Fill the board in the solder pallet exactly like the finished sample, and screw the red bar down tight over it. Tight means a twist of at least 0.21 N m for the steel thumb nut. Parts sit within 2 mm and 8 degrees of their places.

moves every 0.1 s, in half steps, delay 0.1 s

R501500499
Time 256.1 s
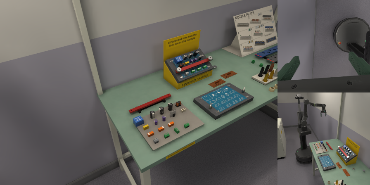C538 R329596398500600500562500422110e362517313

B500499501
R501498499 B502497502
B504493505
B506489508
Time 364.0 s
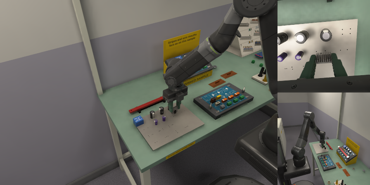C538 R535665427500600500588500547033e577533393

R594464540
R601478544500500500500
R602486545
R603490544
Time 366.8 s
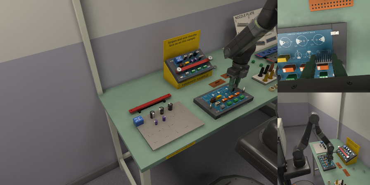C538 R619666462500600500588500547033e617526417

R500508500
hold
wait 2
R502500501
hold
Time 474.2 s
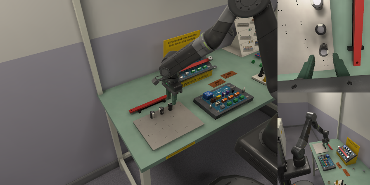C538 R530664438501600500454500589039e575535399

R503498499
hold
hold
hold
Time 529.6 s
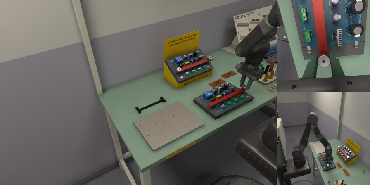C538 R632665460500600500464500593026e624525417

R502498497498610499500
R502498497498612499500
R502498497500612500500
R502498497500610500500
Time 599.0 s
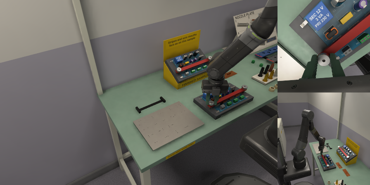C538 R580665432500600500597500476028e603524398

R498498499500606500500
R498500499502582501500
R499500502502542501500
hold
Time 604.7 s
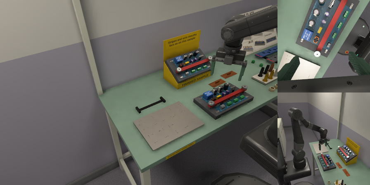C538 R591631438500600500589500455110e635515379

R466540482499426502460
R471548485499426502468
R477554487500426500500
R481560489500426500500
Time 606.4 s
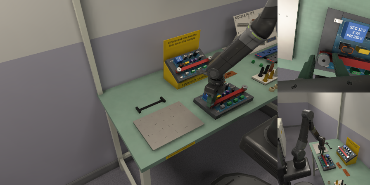C538 R579665432500600500568500573038e603524398

R503500499
hold
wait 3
R503500499500538500500
R503500499500574500500
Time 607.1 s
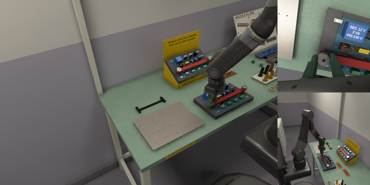C538 R580665432500600500568500573027e603524398

R501500498502588501500
R500500500502588501500
R500500500500590500500
R500500500499590502500
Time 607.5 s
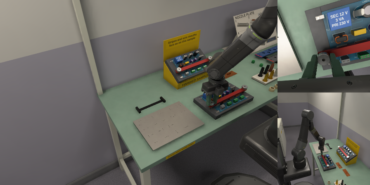C538 R580665431500600500597500524028e603523398

R501500498500590500500
R501498498500584500500
R502498501500554500500
R502500501
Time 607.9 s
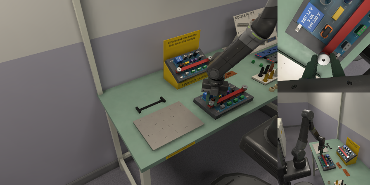C538 R580665431501600500592499461027e603524398

hold
hold
R503500499500514500500
R503500499500524500500
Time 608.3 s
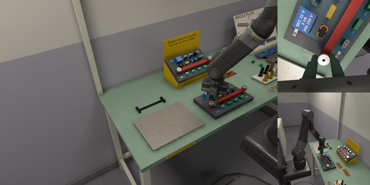C538 R580665431500600500588500453026e603524398

R501500498500518500500
hold
hold
R503500499500504500512
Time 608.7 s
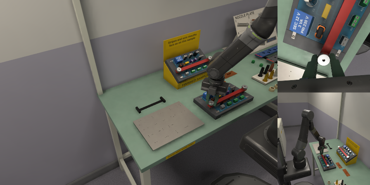C538 R580665431500600500583500445026e603524398

hold
hold
R500498500
R500498500
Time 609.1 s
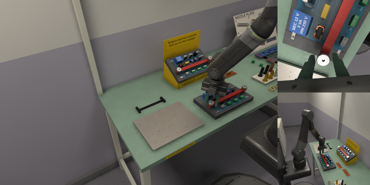C538 R580665431500600500583500444038e603524398

hold
hold
R502482501
R503462499500498500540
R506440499500488500540
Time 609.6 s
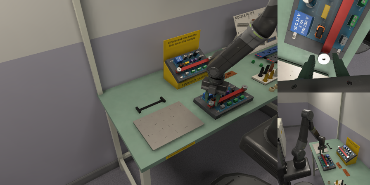C538 R580663432500600500582500443038e604523397

R509428501500474500540
R519418504500460500540
R532416507500452500540
R547422510500448500500
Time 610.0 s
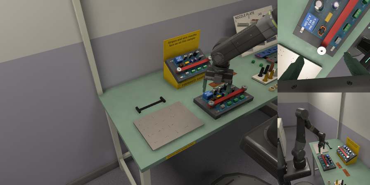C538 R583647432500600500593500463100e619518389

R559432513500446500500
R569444516500448500500
R575454517500454500500
R569468516501466498500
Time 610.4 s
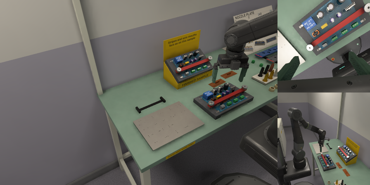C538 R596633435499600500600501501110e636515378

R554480513499480497500
R530492509499492497500
R509498504
hold
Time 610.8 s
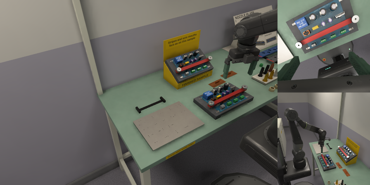C538 R605629437500600500599500515110e642515373

hold
R500500500500500500500
hold
hold
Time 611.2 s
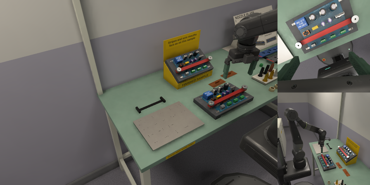C538 R605629437500600500599500514110e642515373

hold
hold
hold
hold
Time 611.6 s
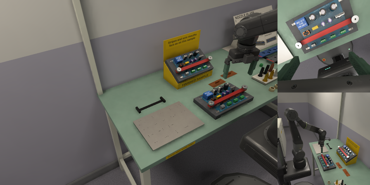C538 R605629437500600500599500514110e642515373

done
